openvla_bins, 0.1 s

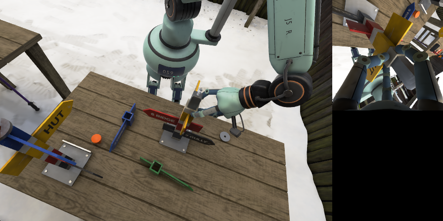R 116 -4 523, -65 19 74, -67 -60 -44, 27, tips 0 -5 145, 27 11 150, -28 12 150. Base. Camera 727, 13 -50 -86

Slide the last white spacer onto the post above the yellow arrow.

128 128 128 128 128 128 85 128 128 128 131 129 128 125 129 128 128 128 128
